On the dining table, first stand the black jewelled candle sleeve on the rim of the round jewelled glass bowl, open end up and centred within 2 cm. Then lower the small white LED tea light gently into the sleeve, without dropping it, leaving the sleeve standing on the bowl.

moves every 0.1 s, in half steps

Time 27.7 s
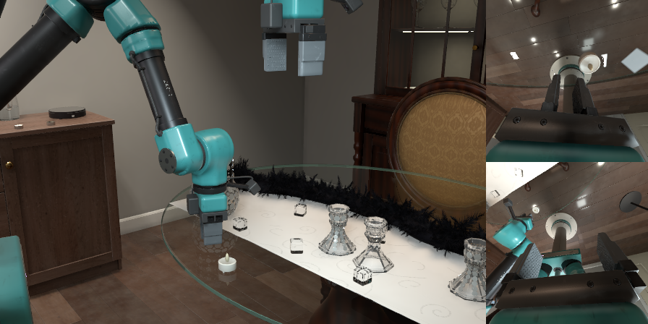C515 R517519450500600500545500411094 L482612497500600500525500403024

L517502487
L508500496
L504500498
hold
hold
hold
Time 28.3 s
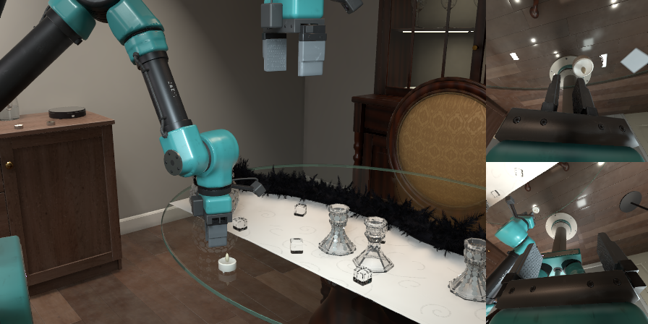C515 R517519450500600500545500411094 L484612496500600500525500403024

L506500496500502500500
L511500489
L521500483500502500500
L527500478500504500500
L523500481
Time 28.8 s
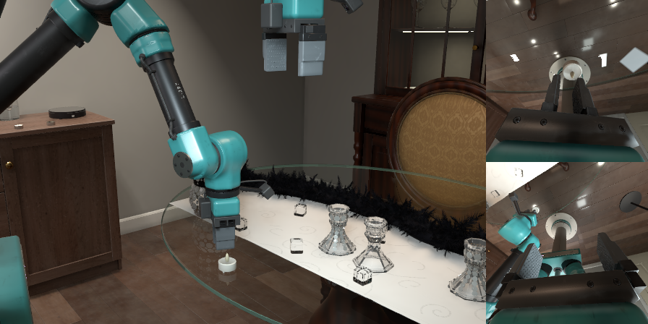C515 R517519450500600500545500411094 L489613492500600500522500403024

L515498487
L508500494
hold
hold
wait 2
L500504500
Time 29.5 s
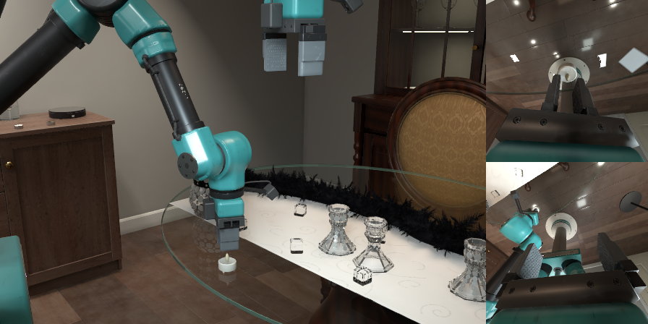C515 R517519450500600500545500411094 L490613490500600500522500403024

L500510500500500500497
L500520500
L500524500500500500497
L500520500
L500514500500500500497
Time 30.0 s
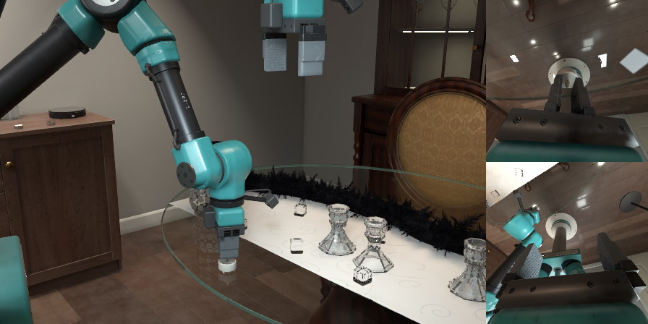C515 R517519450500600500545500411094 L490618490500600500522500403015

L500508500
L500504500500500500497
hold
L500500500500500500497
hold
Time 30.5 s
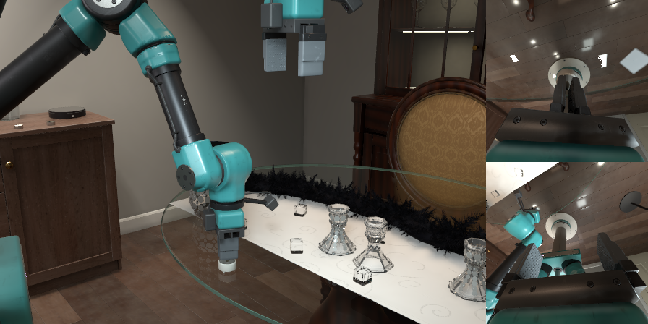C515 R517519450500600500545500411094 L490618490500600500522500403009

L500500500500500500497
hold
L500498500
L500490500
L500478502
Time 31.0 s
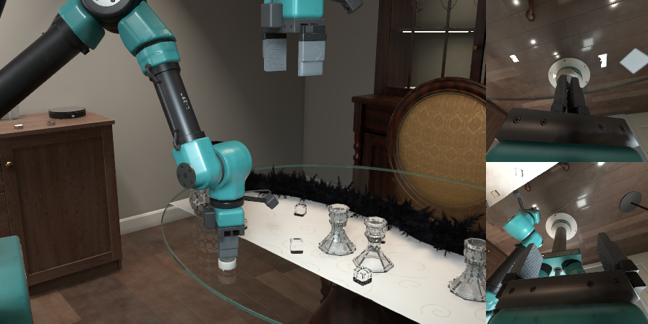C515 R517519450500600500545500411094 L490617490500600500522500403006

L498456506
L499436510498498500500
L497416520496496498500
L496408530496494498500
L496404534496492498500
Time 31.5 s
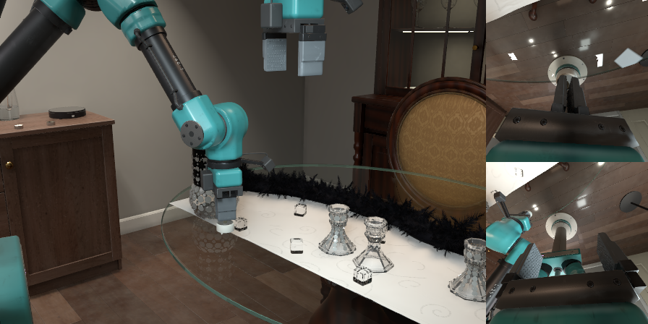C515 R517519450500600500545500411094 L489596496501600498526497403006

L496404536494492498500
L496406540494492498500
L494406544496492500500
L493414552496492500500
L493422562494490498500
